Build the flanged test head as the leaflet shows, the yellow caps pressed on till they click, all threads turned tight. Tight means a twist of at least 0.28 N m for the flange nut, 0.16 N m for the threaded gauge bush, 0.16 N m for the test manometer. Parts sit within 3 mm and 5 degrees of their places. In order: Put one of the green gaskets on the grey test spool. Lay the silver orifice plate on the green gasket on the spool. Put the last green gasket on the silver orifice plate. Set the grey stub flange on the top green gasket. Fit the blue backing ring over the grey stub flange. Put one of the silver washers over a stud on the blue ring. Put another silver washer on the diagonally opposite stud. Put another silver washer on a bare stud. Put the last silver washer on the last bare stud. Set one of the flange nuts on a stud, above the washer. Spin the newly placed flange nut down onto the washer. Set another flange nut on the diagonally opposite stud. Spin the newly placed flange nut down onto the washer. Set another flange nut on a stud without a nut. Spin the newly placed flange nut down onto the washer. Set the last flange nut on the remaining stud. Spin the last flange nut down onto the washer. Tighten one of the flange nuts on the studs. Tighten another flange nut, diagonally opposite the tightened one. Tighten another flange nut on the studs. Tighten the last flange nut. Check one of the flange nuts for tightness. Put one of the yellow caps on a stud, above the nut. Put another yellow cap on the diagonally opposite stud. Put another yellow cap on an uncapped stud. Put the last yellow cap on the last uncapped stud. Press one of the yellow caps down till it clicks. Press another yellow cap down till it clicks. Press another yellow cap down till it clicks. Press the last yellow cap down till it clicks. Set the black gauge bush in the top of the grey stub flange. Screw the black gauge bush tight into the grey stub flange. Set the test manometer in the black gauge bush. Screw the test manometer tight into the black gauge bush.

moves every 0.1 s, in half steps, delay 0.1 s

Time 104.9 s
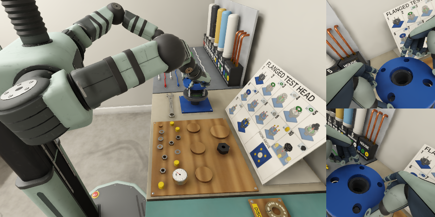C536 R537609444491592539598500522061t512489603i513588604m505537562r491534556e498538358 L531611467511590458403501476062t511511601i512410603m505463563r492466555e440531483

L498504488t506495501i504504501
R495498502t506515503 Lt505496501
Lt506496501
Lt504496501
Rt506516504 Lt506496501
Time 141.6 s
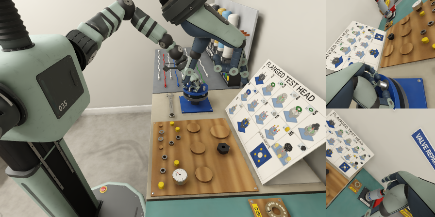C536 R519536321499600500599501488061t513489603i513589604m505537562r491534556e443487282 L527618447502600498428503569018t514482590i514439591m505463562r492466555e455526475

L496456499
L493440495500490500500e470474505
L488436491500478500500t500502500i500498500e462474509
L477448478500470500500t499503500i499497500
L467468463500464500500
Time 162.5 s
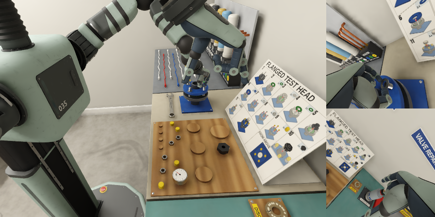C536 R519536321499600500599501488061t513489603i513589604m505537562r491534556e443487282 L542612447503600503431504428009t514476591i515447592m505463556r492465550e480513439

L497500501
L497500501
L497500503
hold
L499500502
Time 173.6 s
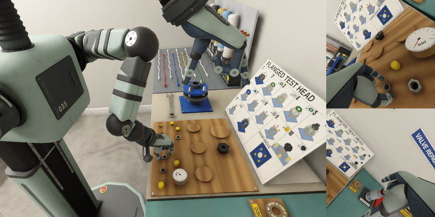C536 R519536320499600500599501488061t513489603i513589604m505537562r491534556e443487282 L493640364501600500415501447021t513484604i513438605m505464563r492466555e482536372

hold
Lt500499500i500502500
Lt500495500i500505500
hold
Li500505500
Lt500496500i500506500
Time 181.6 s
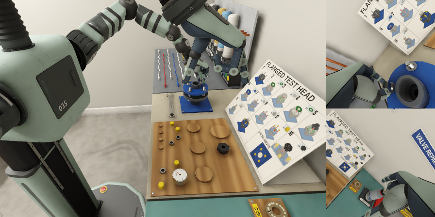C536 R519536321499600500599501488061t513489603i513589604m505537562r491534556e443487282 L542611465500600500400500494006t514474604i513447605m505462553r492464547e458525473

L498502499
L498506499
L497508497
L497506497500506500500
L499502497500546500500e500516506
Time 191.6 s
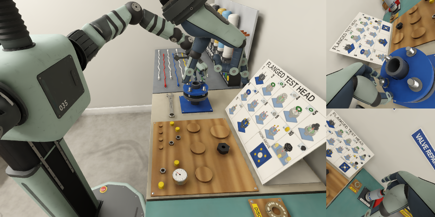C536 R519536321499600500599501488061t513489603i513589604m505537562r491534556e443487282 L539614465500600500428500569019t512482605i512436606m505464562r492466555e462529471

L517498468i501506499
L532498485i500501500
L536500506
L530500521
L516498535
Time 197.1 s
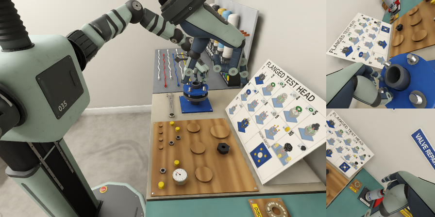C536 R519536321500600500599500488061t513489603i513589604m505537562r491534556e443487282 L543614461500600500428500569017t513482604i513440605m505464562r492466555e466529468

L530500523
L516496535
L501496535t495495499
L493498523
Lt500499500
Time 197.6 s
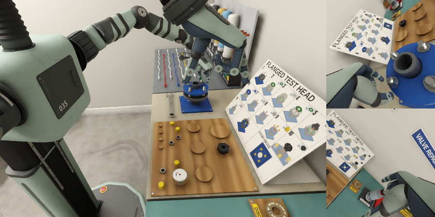C536 R520536321499600500599501488061t513489603i513589604m505537562r491534556e443487282 L546614469500600499428500569017t512482604i513439605m505464562r492466555e469534467

hold
hold
L481498503
L466498504
L459496490
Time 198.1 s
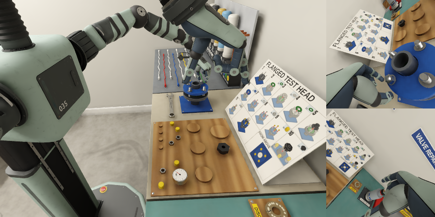C536 R520536321499600500599501488061t513489603i513589604m505537562r491534556e443487282 L543614469500600500428500569017t513482604i513439605m505464562r492466555e466532469

L465496475e474482516
L479498461
L495498459i502507499
L517496468i501505499
L533498483i500501500
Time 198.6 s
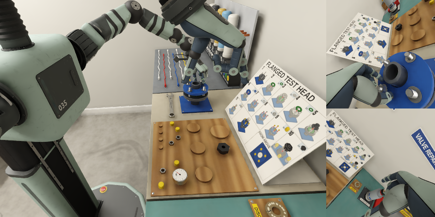C536 R519536320500600500599500488061t513489603i513589604m505537562r491534556e443487281 L541614461500600500428500569017t513482604i513440605m505464562r492466555e464529470

L535500505
L530500523
L516496535t495497500
L503496536t493494499
L493498523
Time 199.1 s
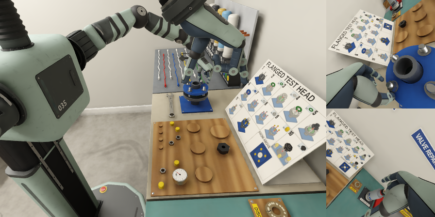C536 R520536321499600500599501488061t513489603i513589604m505537562r491534556e443487282 L547614467500600500428500569018t513483605i513439605m505464562r492466555e469534467

Lt500499500
hold
Lt501501500
L498498499
hold
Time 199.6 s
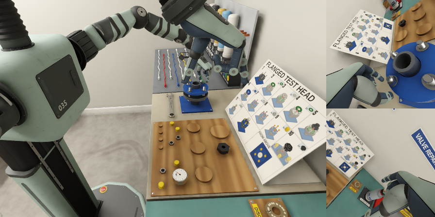C536 R519536321500600500599501488061t513489603i513589604m505537562r491534556e443487282 L546614469500600500428500569018t512482604i513439605m505464562r492466555e468534467

L498488499
L496468499
L491452486500502500500
L480442464500506500500
L466450439502510501500t500502500i500498500
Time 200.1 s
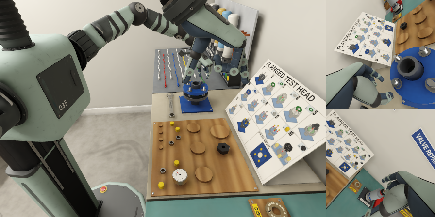C536 R519536321499600500599501488061t513489603i513589604m505537562r491534556e443487281 L545606466500600499429501571018t512482604i513439605m505464562r492466555e466527468

L457470418503514499500
L452490405500514500500
L451500403500514500500
L451504403500514500500e487482499
L451508403500514500500
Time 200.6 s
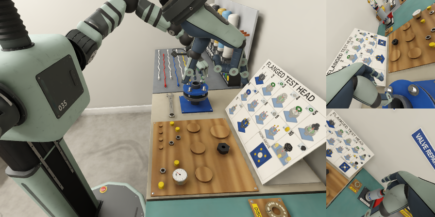C536 R519536321499600500599501488061t513489603i513589604m505537562r491534556e443487282 L533603442501600500439500579020t512484604i513437605m505464562r492466555e459517468

L451510403499514502500
L452510403500514500500
L452512403498514499500
L450514405500514500500
L452516405500514500500
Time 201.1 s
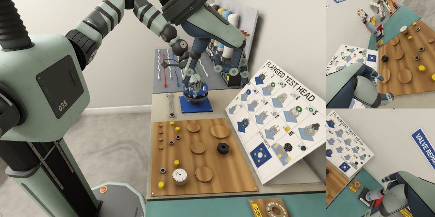C536 R519536321499600500599501488061t513489603i513589604m505537562r491534556e443487282 L521607416500600500450500586020t512484604i513437605m505464562r492466555e462513464

L452518405500514500500
L452520405497514501500
L452520403497514501500e542508461
L452520405500514500500e545508453
L451522407500514500500
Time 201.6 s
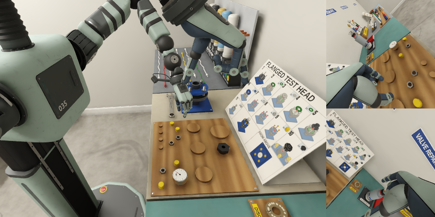C536 R519536321499600500599501488061t513489603i513589604m505537562r491534556e443487282 L509612390500600500461500592020t512484604i513437605m505464562r492466555e472513453

L453524408500514500500
L454526406500514500500
L454528406500514500500
L453530408498514499500
L455532413498512499500
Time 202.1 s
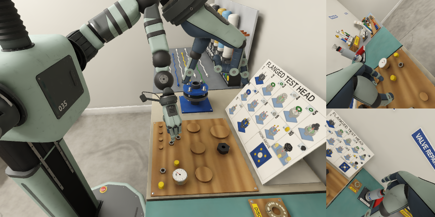C536 R519536320499600500599501488061t513489603i513589604m505537562r491534556e443487282 L497620365500600500474500596021t512484604i513437605m505464562r492466555e485517434

L457534418500512500500
L465534432500512500500
L477532454498508499500
L488524476498504499500
L494510493500502500500
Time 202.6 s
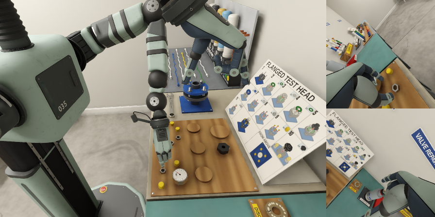C536 R519536320499600500599501488061t513489603i513589604m505537562r491534556e443487282 L490629350500600500482500598021t512484604i513437605m505464562r492466555e491525418

hold
hold
hold
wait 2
L501500503
L500500504
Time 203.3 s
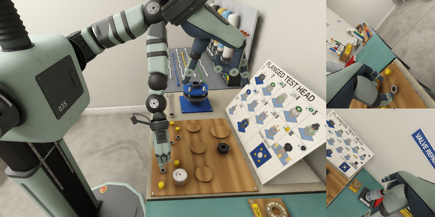C536 R519536320499600500599501488061t513489603i513589604m505537562r491534556e443487282 L490629350500600500482500598021t512484604i513437605m505464562r492466555e491525418

hold
hold
hold
L499510497500506500500
L502520494500510500500
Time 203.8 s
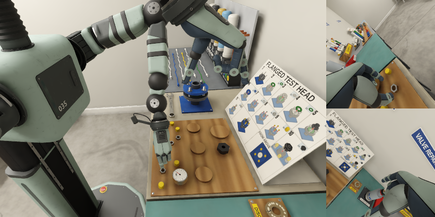C536 R519536320499600500599501488061t513489603i513589604m505537562r491534556e443487282 L490630350500600500484500599021t512484604i513437605m505464562r492466555e491525418

L502528494500512500500e509532495
L503528493499514497500
L500528496
L499526497
L498522499500500500500
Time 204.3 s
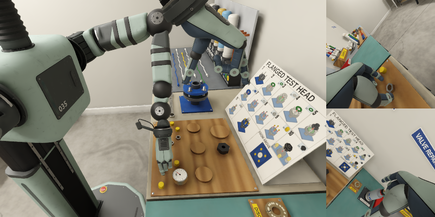C536 R519536320499600500599501488061t513489603i513589604m505537562r491534556e443487282 L491637349501600500492500600021t512484604i513437605m505464562r492466555e493533416

L497520501
L499512502
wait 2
Lt500498500i500502500
Lt500495500i500505500
Li500506500
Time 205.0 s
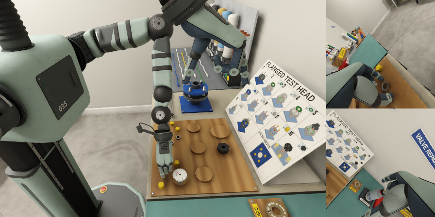C536 R519536320499600500599501488061t513489603i513589604m505537562r491534556e443487282 L491640349500600500492500600020t512483604i513438605m505464562r492466555e493535415

Lt500496500i500506500
Lt500496500i500506500
Li500506500
Lt500496500i500506500
Lt500496500i501507500
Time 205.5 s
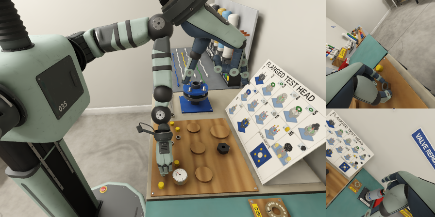C536 R519536320499600500599501488061t513489603i513589604m505537562r491534556e443487282 L491640349500600500492500600010t512477604i513446606m505464562r492466555e493535415

Lt500498500
Lt500496499i501507498
Lt501490497i502512495m500500498r500500498
Lt502485495i503515494m500500497
L498500499i502513495r500500498
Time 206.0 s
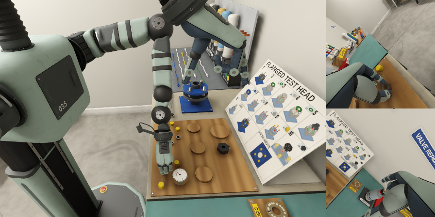C536 R519536320499600500599501488061t513489603i513589604m505537562r491534556e443487282 L491640349500600500492500600007t512477604i513450605m506464561r492466554e493535415

Lt502484495i502514495m500500497r500500498
Lt502485496m500500497r500500498
Lr500500498
hold
Lm500500497r500500498
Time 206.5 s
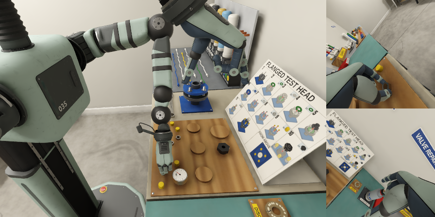C536 R519536320499600500599501488061t513489603i513589604m505537562r491534556e443487282 L491640349500600500492500600007t513476604i513450605m506463557r492466551e493535415

L498496499
L499490502
L499476504500498500500m500499498r500500498
L501462509500494500500
L508446523500482500500
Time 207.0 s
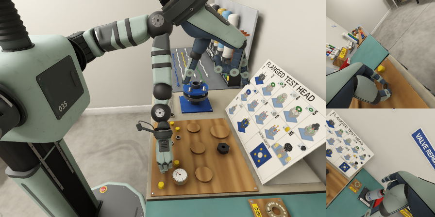C536 R519536320499600500599501488061t513489603i513589604m505537562r491534556e443487282 L491636349500600500490500599007t513476604i513450605m506463554r492466549e493531417

L513438542500472500500r500499499
L519442559500466500500
L523448572500464500500
L525454577500464500500e467464577
L526458579500464500500m500500499r500499499
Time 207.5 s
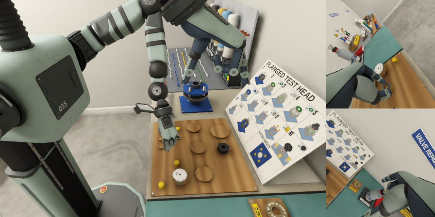C536 R519536320499600500599501488061t513489603i513589604m505537562r491534556e443487282 L497621365501600500461501592007t513476604i513450605m506462553r492465548e485518433

L527464582500464500500
L527468582502462501500
L527468582502462501500
L529470583500464500500
L529472583500464500500
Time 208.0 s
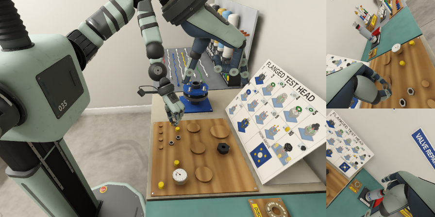C536 R519536320499600500599501488061t513489603i513589604m505537562r491534556e443487282 L505612387500600500432500573007t513476604i513450605m506462552r492464547e473511451

L529472583500464500500
L529476585502464501500e452494545
L529478585503464499500
L530478585501462498500
L530480585500462500500
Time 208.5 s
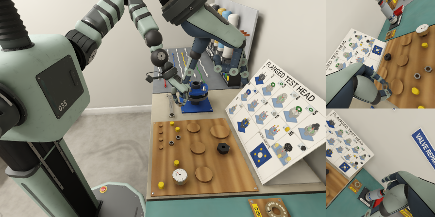C536 R519536321499600500599501488061t513489603i513589604m505537562r491534556e443487282 L513606411500600499411501546007t513476604i513450605m506462552r492464547e459510464

L530484585502464501500
L530486585502464501500
L530490585501464498500
L529494585501464498500e483510515
L527502582502464501500e493512512
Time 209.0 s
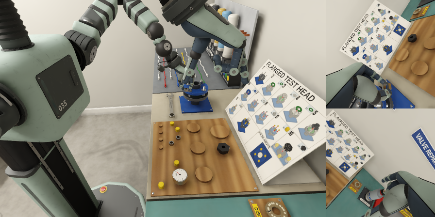C536 R519536321499600500599501488061t513489603i513589604m505537562r491534556e443487282 L521604434500600499401501514007t513476604i513450605m506462552r492464547e451510469

L525508572502468501500e504512506
L517516550500476500500e513512501
L508522529500484500500
L502514512501490498500
hold
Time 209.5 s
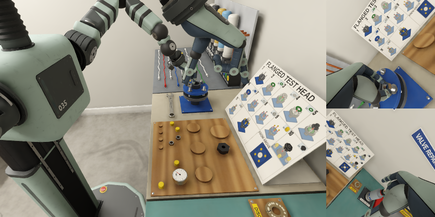C536 R519536321499600500599501488061t513489603i513589604m505537562r491534556e443487282 L525608447500600500400500494007t513476604i513450605m506462552r492464547e452513470

hold
hold
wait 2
L497498497
hold
hold
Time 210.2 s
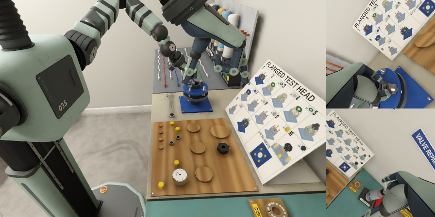C536 R519536321499600500599501488061t513489603i513589604m505537562r491534556e443487282 L525608446500600500400500494007t513476604i513450605m506462552r492464547e453513470

L497496497
hold
hold
L500504500
L502508501
L500506500
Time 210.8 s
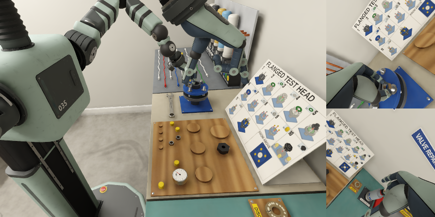C536 R519536321499600500599501488061t513489603i513589604m505537562r491534556e443487282 L525608446500600500400500494007t513476604i513450605m506462552r492464547e453514470

L500502500
hold
L500500500
hold
L499500502
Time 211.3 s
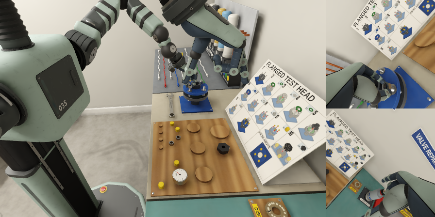C536 R519536321499600500599501488061t513489603i513589604m505537562r491534556e443487282 L526610446501600500400500494007t513476604i513450605m506462552r492464547e454514470

hold
L498500499
hold
L498500499
L498502499
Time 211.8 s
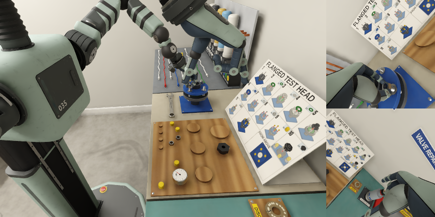C536 R519536321499600500599501488061t513489603i513589604m505537562r491534556e443487282 L526610447500600500400500494007t513476604i513450605m506462552r492464547e454514470

L496504499
L496504499
L499502497
L499500497
hold
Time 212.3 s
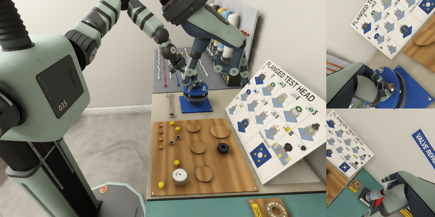C536 R519536321499600500599501488061t513489603i513589604m505537562r491534556e443487282 L526611447500600500400500494007t513476604i513450605m506462552r492464547e454515470

hold
hold
L498502499
L498506499
L498508499
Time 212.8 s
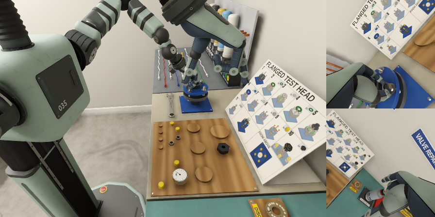C536 R519536321499600500599501488061t513489603i513589604m505537562r491534556e443487282 L526612447500600500400500494007t513476604i513450605m506462552r492464547e455515470

L496506499500508500500
L496504499500544500500
L494502498500584500500t502484495i502513496
L494502500500606500500
L496502500500608500500t502487496i502511496e519516497
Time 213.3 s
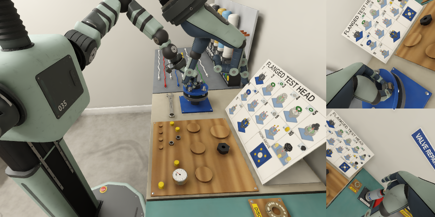C536 R519536321499600500599501488061t513489603i513589604m505537562r491534556e443487282 L526613447500600499406500533007t513475604i513449606m506462552r492464547e452519473

L496502500503574499500t500496499i501505498
Lt499501500i500501499
L494500500500506500500t498502500
L494500500t498502500i500500499
Lt499502500i500501500
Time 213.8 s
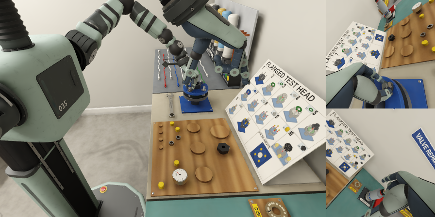C536 R519536321499600500599501488061t513489603i513589604m505537562r491534556e443487282 L526613447501600500428501570009t513477604i513447606m506462552r492464547e454520472

Lt500503500i500499500
Lt500506500i500494500m500500502r500501502
Li500492499m500501506r500502505
Lt500503500i500492499m500500505r500502506
Li500497500m500500505r500502505
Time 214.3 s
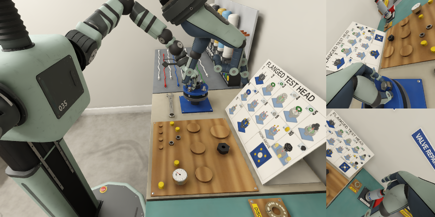C536 R519536321499600500599501488061t513489603i513589604m505537562r491534556e443487282 L525613447500600500428500570018t513482604i513440605m506463556r492465550e454520472

Lm500500505r500500504
Lr500500503
L488498487i500501500
L479496477t500499500
L494496476
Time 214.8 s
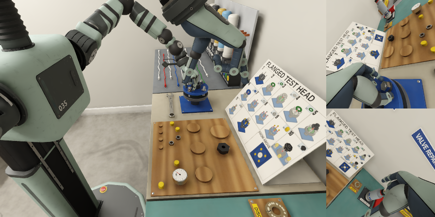C536 R519536321499600500599501488061t513489603i513589604m505537562r491534556e443487282 L524613445500600500428500570019t513483604i513439605m506463562r492466555e454519473

L519498484
L532498500
L531498519
L518498535t496497500
L503498540t493493499
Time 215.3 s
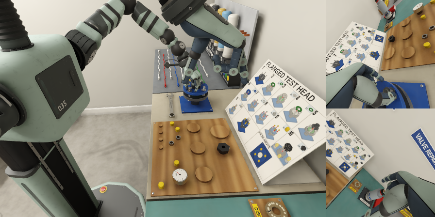C536 R519536321500600500599501488061t513489603i513589604m505537562r491534556e443487282 L529613446500600500428500570024t517487605i513439605m506463562r492466555e458520471

L479498530m499500501
L464496514t499499500
L458496492
L463496474t501501500e479496509
L478500463i501503500
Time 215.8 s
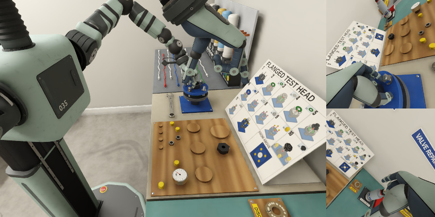C536 R519536321499600500599501488061t513489603i513589604m505537562r491534556e443487282 L524613450501600500428501569020t512482604i511434606m505463562r492466555e452519474

L494500461t501500500i502507500
L517498468i501505500
L531500482i500502500
L535500503i499500500
L530498521
